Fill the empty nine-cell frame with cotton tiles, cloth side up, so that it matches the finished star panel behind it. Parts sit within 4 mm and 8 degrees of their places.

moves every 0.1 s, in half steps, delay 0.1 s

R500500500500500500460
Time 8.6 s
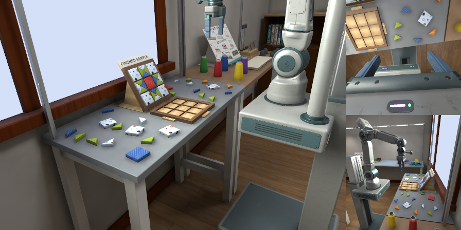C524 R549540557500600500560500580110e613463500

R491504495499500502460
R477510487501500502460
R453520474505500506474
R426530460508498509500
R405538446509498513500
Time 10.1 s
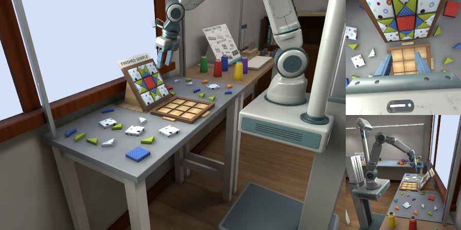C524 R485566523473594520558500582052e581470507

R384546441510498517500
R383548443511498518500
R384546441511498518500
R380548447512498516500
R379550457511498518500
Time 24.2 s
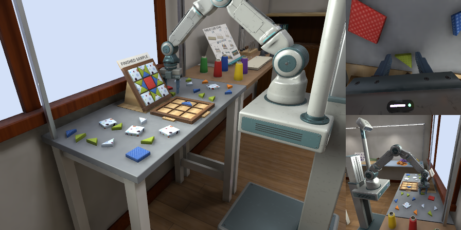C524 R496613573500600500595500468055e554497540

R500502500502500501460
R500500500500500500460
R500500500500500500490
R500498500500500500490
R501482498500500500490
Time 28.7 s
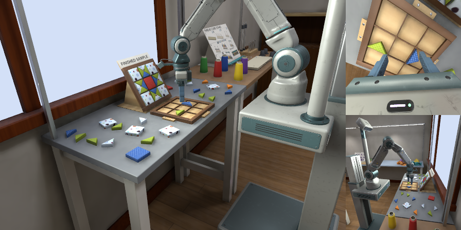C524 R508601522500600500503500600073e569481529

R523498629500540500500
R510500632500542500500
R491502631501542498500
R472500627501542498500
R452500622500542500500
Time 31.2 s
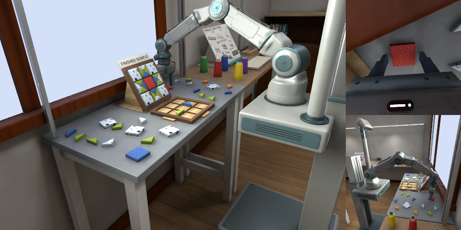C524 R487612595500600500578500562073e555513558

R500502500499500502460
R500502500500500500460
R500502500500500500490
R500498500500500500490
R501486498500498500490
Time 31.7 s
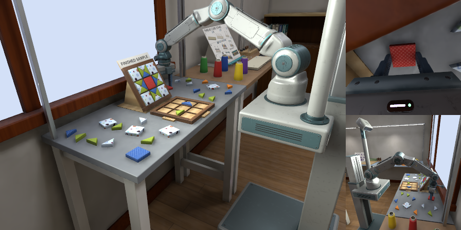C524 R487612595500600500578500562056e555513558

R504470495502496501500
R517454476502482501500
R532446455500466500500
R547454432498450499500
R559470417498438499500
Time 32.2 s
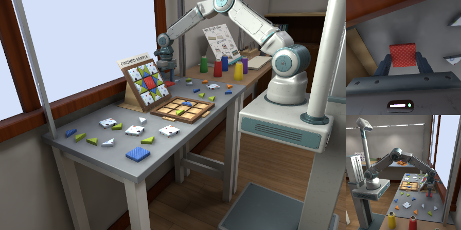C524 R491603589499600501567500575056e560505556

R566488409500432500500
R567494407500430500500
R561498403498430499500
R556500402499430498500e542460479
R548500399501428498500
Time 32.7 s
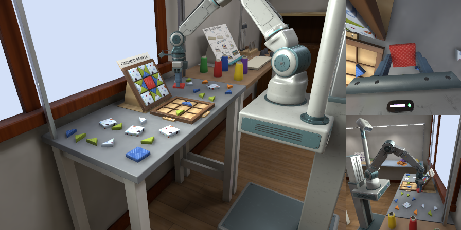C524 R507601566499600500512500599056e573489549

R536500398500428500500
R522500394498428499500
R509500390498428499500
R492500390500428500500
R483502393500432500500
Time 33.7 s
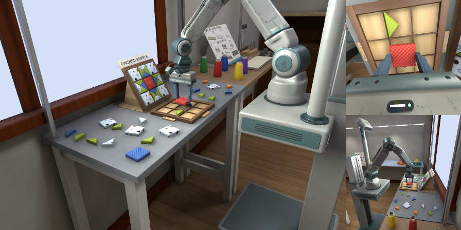C524 R509603519500600501418500557056e570484538

R499512496
hold
hold
hold
R500504500500500500504
R498510499
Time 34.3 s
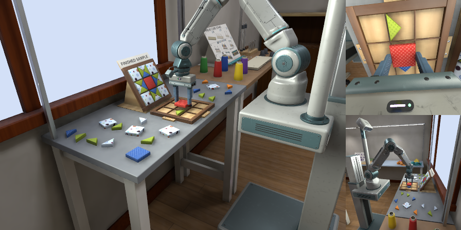C524 R508606517500600500417500555056e567486538

R498514499
R500512500e493508508
R502512501
R501510502
R500510500
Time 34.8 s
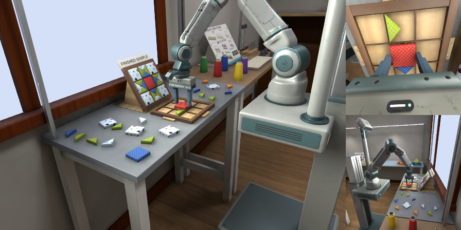C524 R508608517500600500417500555056e565487539

R500508500500500500510
R500506500500500500508
hold
hold
R500496500
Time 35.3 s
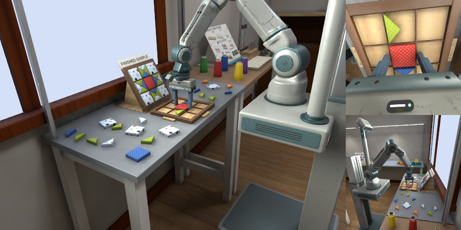C524 R508610517500600500417500555064e564488540

R498484499
R493470494500506500500
R476460474500520500500
R454458451500538500508
R433470431500552500500
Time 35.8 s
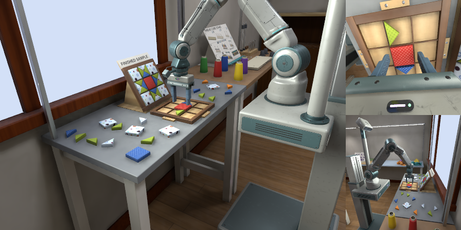C524 R505604514500600500422500563064e566486538

R421482421500562500500
R416494415500566500500
R415498413500566500500
R417500413500566500500e436538440
R416500415500566500500
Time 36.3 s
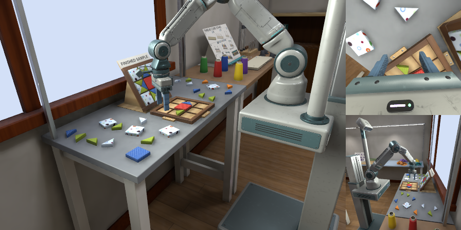C524 R484601494500600500466500594072e552490523

R416502415500568500500
R418504416500566500500
R428508425499558502500
R439514439499548502500
R458520459499534502500
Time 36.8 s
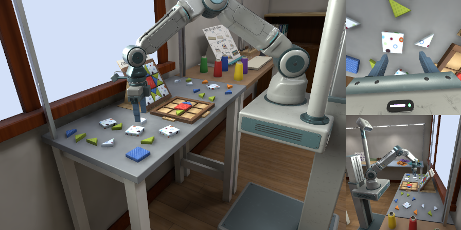C524 R464602473500600500521500598072e537503505

R476524476500520500500
R490518491
R498512499
R500506500499500502500
hold
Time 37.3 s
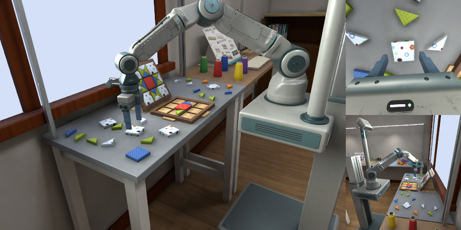C524 R460606469500600500533500594072e532510499

hold
hold
R500510500
R500522500
R500528500
R500524500
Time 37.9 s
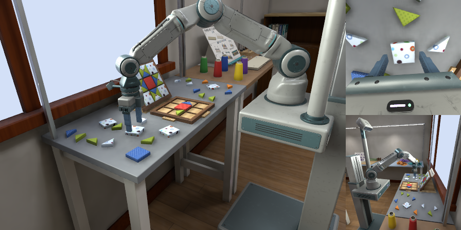C524 R459609469500600500534500594072e532510499

R502516501
R502510501501500502460
R500502500501500502460
R500500500500500500460
R500500500500500500490
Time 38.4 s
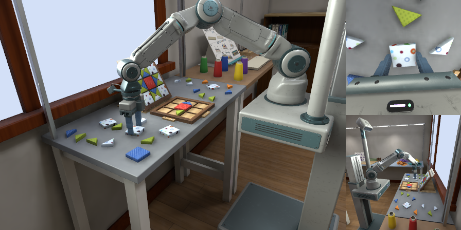C524 R460612468499600500534500594056e531512499

R501498502500500500490
R501482502500500500490
R506466508
R522448533500504500500e527458531
R541444566500506500500
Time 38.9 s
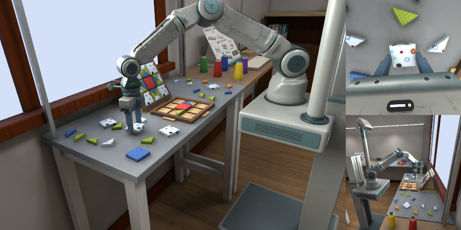C524 R460608470499600500534500594056e532510499

R557456598500510500500
R570476612499512498500
R574492617499512498500
R576498620501512498500
R575500622501512498500
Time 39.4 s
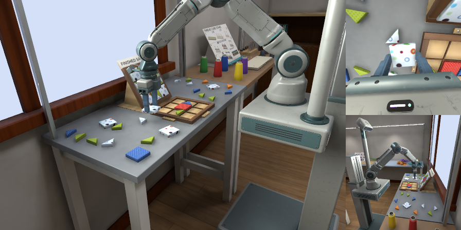C524 R476600495499600500542501591056e546494513

R574500619500512500500
R573500621500512500500
R574502619500510500500
R568504609501510498500e549482547
R561510597501510498500
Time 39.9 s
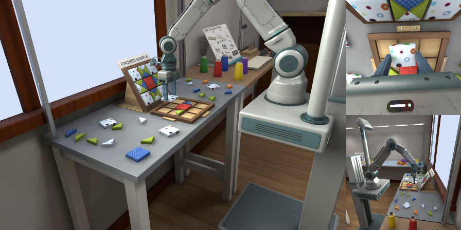C524 R496601526499600500551501586056e560485526

R544516571501508498500
R529520544
R511518520500502500500
R504514507
hold
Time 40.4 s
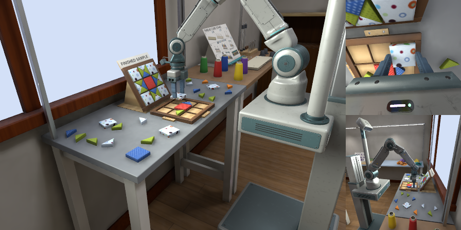C524 R504605539500600500555500583056e566484533

hold
hold
hold
R501506498502500501504
R499512498
R499514498
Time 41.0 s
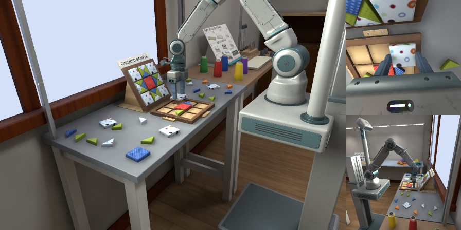C524 R504606539500600500555500583056e565484533

R500512500
R502510501
R502510501
R500510500
R500510500500500500510
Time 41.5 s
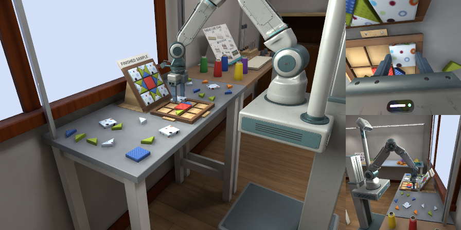C524 R504609539500600501555500583056e563486533

R500506500500500500508
hold
hold
R500496500
R501484502
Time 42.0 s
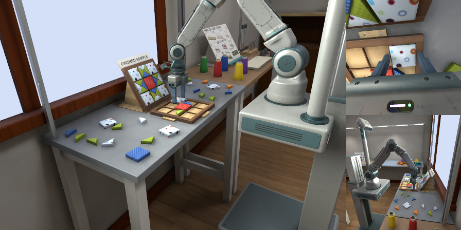C524 R504610539500600501555500583064e563486534

R506470508500502500500
R525460528500510500500
R548458551500520500508
R570468576498528499500
R581482588498532499500
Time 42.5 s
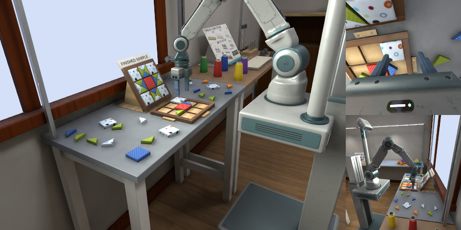C524 R510602546499600501563500578073e569482533

R587494596500534500500
R587498596500534500500
R589500596500534500500
R587500596500534500500e546498530
R587502596501534498500
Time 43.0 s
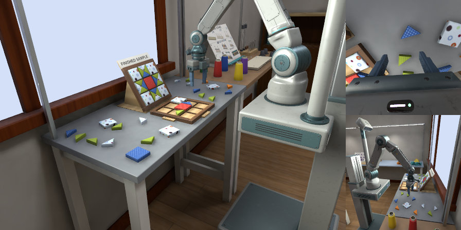C524 R533601570499600500583501556072e583478538

R585504593501534498500
R576510584500532500500
R564514568500526500500
R543522546500516500500
R524524526501510498500
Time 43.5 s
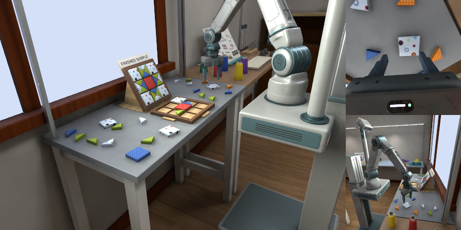C524 R552603590499600500595501532072e591479546

R509520511
R503512505
hold
hold
hold
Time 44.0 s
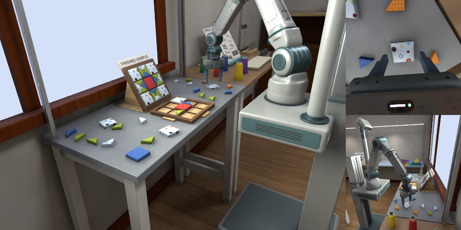C524 R554607593500600500596500529072e591481550

R499510498
R499522498501498502500
R501528498
R502524501
R500518500
R500510500500500500460
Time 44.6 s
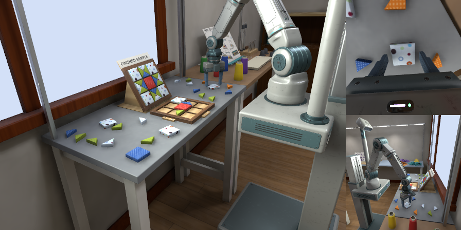C524 R554611592499600500595501530072e590483552

R500502500500500500460
R500500500500500500460
R500500500500500500490
R500498500500500500490
R501484498500500500490
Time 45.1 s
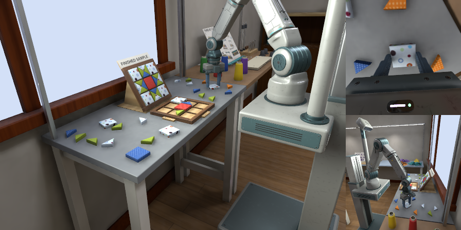C524 R554612593499600500595501530056e589484553

R498468493500498500500
R489452468500492500500
R479446438500484500500
R467456407500474500500
R462474385501468498500
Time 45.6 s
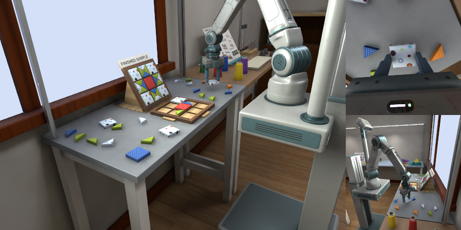C524 R551603584499600501593501537056e591478545

R459490376499466498500
R458496373498466499500e490484455
R458500373498466499500
R459500376500466500500
R459502376500466500500
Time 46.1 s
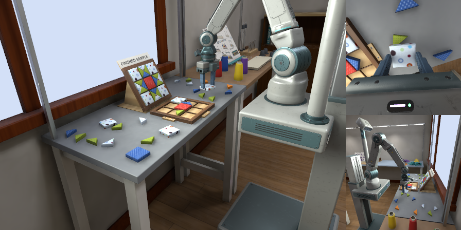C524 R540601553500600501577500563056e589472531

R459502376498466501500
R464506388498468499500
R469510406498474499500
R478518433498482499500
R486520461499490502500
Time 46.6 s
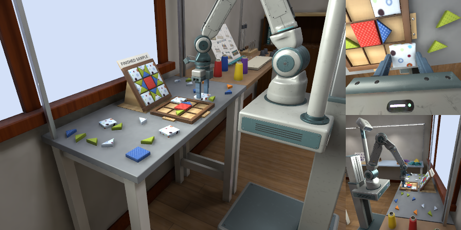C524 R531602525500600500558500581056e582472522

R494516484499496502500
R499510496500498500500
R500506500
hold
hold
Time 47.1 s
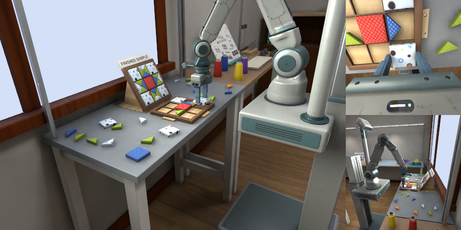C524 R529606521500600500555500583056e578473521

hold
R500504500500500500504
R502510501
R502514501
R502514501
R500512500
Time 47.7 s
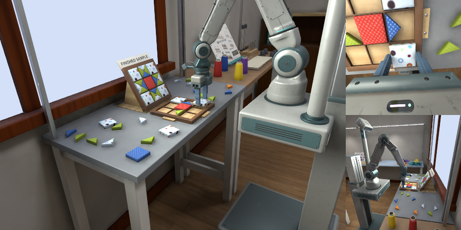C524 R530607521500600500555500583056e576474522

R500510500
R500508500
R500508500499500502510
R500506500499500502508
hold
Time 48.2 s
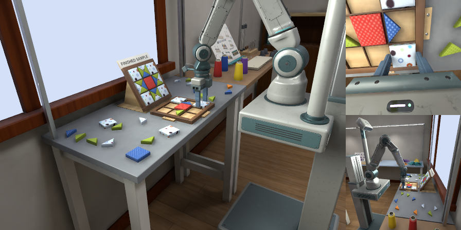C524 R530610521499600500555500583064e574475523

hold
R500496500
R499484502
R497468512
R490458543500502500500
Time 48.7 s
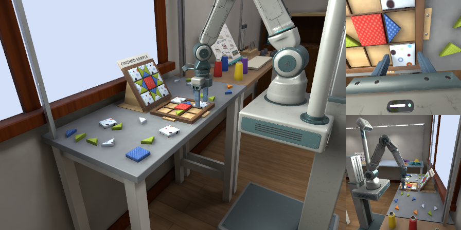C524 R529608522499600500555501583064e575475522

R482458578500504500507
R473470607500508500500
R469484622500508500500e504520559
R467494630500508500500
R467500634500508500500
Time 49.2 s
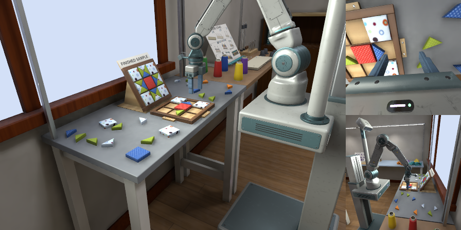C524 R524601545499600500559500581071e580475530

R468500632500510500500
R466500632500510500500
R466500632502510501500
R468500632502508501500
R469500630502508501500
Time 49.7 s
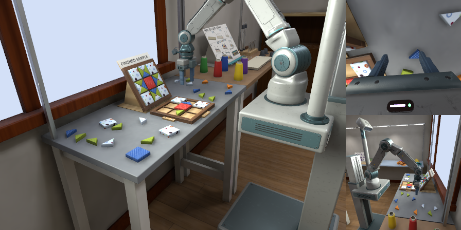C524 R516600579499600500566501575071e577485547

R468502632500508500500
R466502632500510500500
R467504630502510501500
R470510618502508501500
R473518600502506501500
